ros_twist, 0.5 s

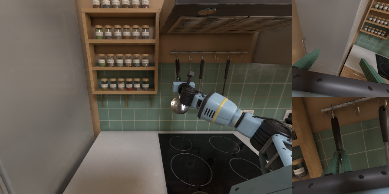R 514 -744 448, 69 -70 21, -71 -70 0, 8. L 271 301 529, 86 -41 -29, -43 -90 -2, 110. Head -45 17. Camera 118 -66 576, 67 -67 -30, -71 -71 0

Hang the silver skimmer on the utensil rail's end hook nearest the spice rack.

right_twist: {linear: {x: 0.036, y: -0.036, z: -0.024}, angular: {x: -0.30, y: -0.28, z: 0.01}}
right_gripper: {position: 0.000}
left_twist: {linear: {x: 0.000, y: 0.000, z: 0.000}, angular: {x: 0.00, y: 0.00, z: 0.00}}
left_gripper: {position: 0.110}
head: {pan: 0.00, tilt: 0.00}
